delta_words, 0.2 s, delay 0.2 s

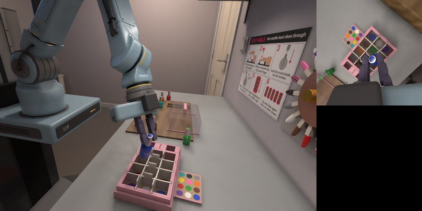R -6 199 314, 31 88 -37, -78 0 -63, 15. Base. Camera 342, 2 36 93, 100 -6 0

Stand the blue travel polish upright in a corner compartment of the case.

R right 25 down 4 near 33 tipnear 10 ccw 9 tipright 10 close 15 B500500500
